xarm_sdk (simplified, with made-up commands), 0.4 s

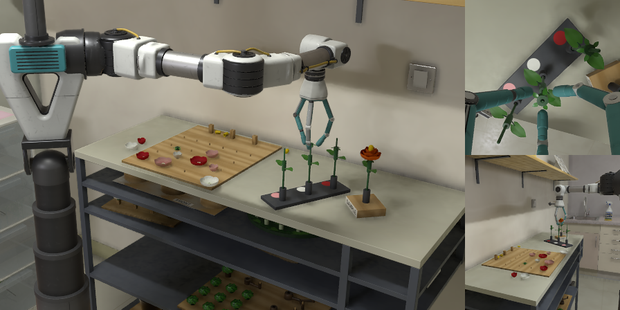R 25 -773 181, 0 0 -100, -84 -54 0, 32, tips 0 -22 199, 20 12 199, -19 11 199. Base. Camera -1778 -198 927, 91 -17 -39, -18 -98 1
arm.set_servo_cartesian([25.0, -773.5, 181.5, -180.0, -0.2, -57.3])
arm.set_gripper_position(154)
arm.move_thumb(0.0, -21.6, 199.2)
arm.move_index(19.7, 11.6, 199.2)
arm.move_middle(-19.2, 11.3, 199.3)
base.move(0.0, 0.0, 0.0)

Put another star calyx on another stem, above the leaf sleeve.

arm.set_servo_cartesian([24.8, -774.1, 154.7, -180.0, -0.2, -57.3])
arm.set_gripper_position(143)
arm.move_thumb(0.0, -20.0, 199.6)
arm.move_index(19.0, 11.4, 198.4)
arm.move_middle(-18.3, 10.2, 198.6)
base.move(0.1, -0.1, 0.0)
